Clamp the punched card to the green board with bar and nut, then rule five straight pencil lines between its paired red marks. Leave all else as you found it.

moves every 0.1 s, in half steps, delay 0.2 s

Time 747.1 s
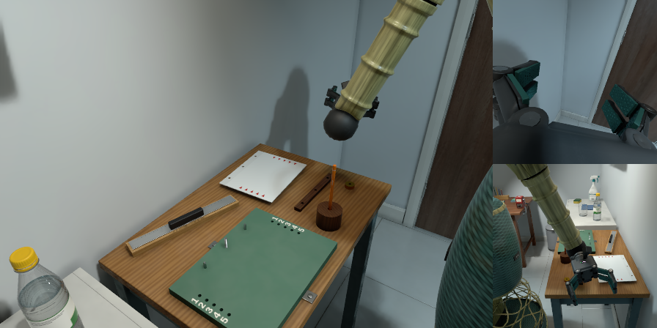C532 R579607513538508592591516461112e612497450

hold
R500484500496498502500
R501462502491496505500
R502436504486494507500
R503418505481492507495
R503414510480490508500
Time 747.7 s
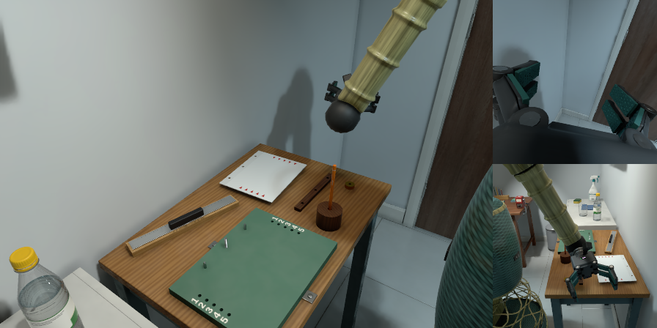C532 R579602514536513592591517462112e618494449

R505420513477488512490
R503434519477488512500
R505452518480490510500
R504464516483492507500e589512528
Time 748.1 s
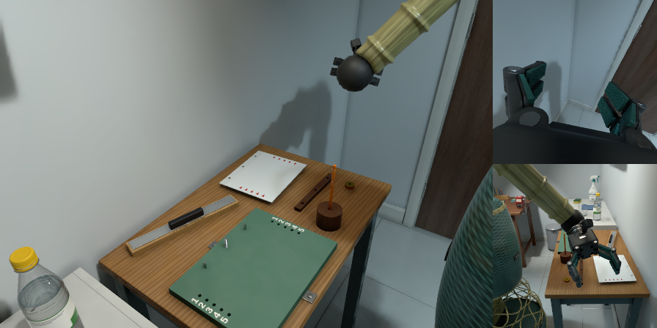C532 R579585516527530591593518467097e647486447

R502466517483492507490e599532564
R506464520482492509500e611554591
R508464523480492510500e607564593
R507462521480490510493e595566579
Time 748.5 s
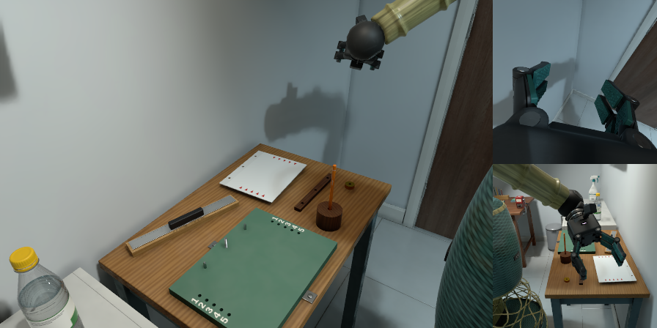C532 R580576520519544588594519470087e669489454

R505460518481490507500e583564567
R505466518483492507500e563554551
R502482512491496505500e533530528
hold
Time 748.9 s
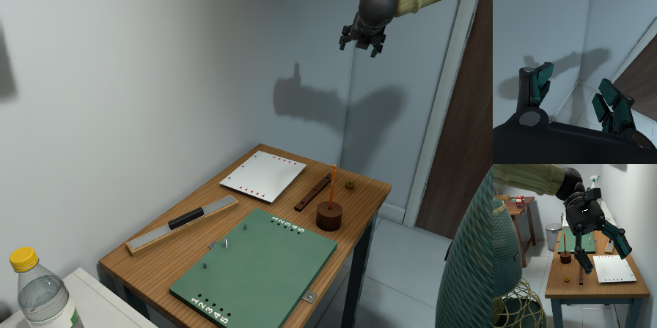C532 R582568524510557581594521474080e690503472

hold
R499498498500500500500
R500500500
hold
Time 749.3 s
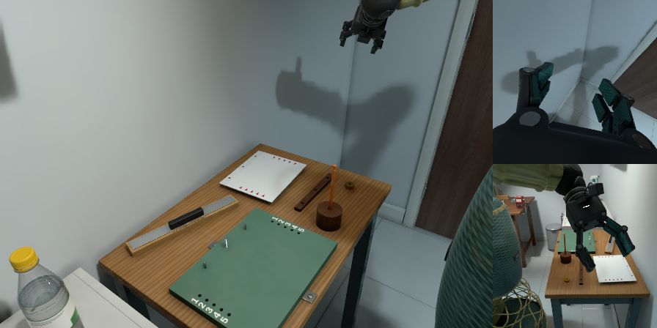C532 R582566525508559580594521474080e694507475

hold
hold
B498500501
B489500503
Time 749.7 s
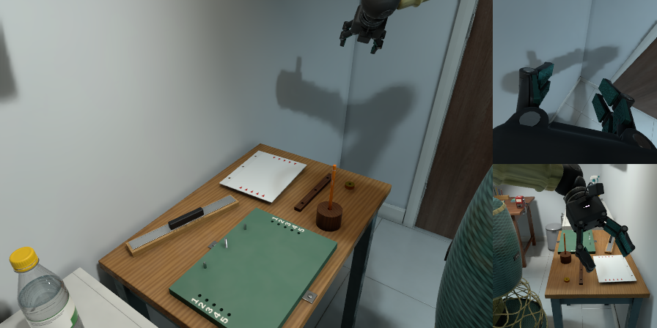C532 R582566525508560580594521474080e694507475

B474500506
B460500509
B450499512
B447499513
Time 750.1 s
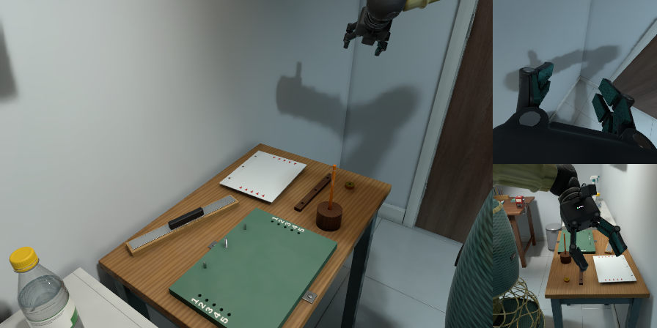C532 R585567520507560580595521475080e697507472

B448499511
B456500508
B468500506
B484500504
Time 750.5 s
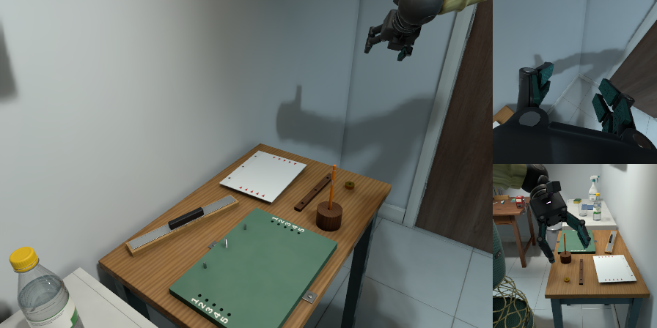C532 R596566502504560580595522479080e708507459

hold
hold
hold
hold
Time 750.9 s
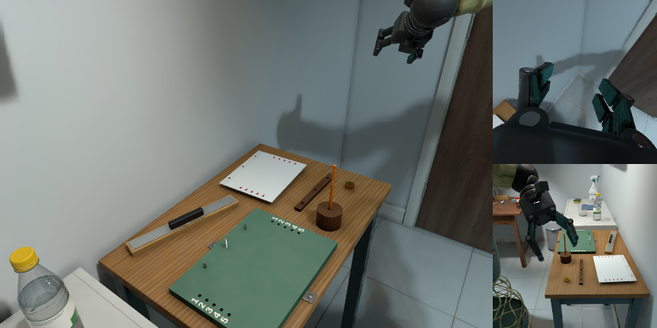C532 R598567498504560580596521480080e714507455

hold
hold
hold
hold
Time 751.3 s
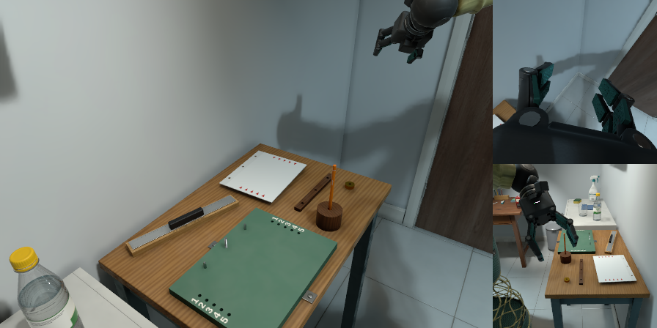C532 R599566498504560580596521480080e714507455

R498500501
R495500502501498502500
R487500506502498504500
R480500509501496506500e490496498
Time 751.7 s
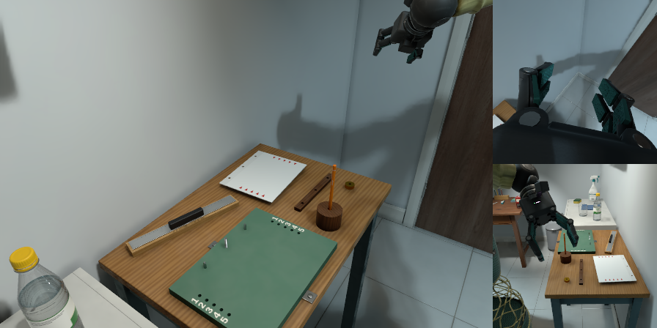C532 R598566498503560580596522480080e713507455

R471502513501494506500e487492495
R465500516501494508500e484494498
R459502521502492510500e483496501
R452504524503490512500e480496500
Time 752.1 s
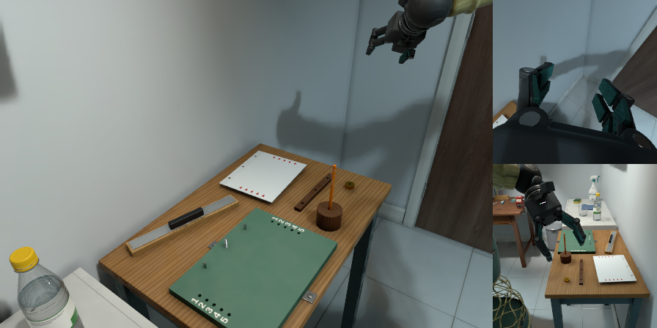C532 R593567501498559581595526483080e711506455

R443502526502488514500e478494499
R437502526503486516500e476494500
R434500528503484516500e474494501
R427502528504482518500e470496501
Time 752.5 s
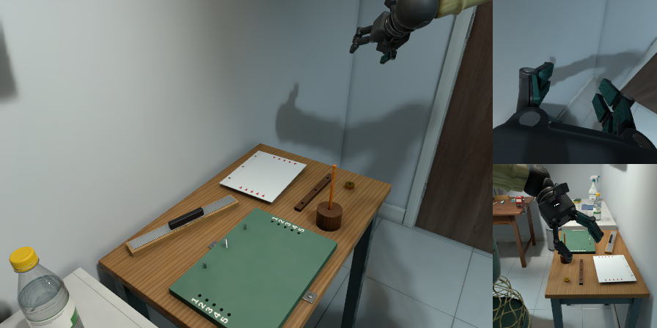C532 R582567506487557581593535490080e706505454

R423502528504480518500e468496501
R420502527504478518500e465494500
R418502526504476518500e461494502
R413502522501472517500e459496501
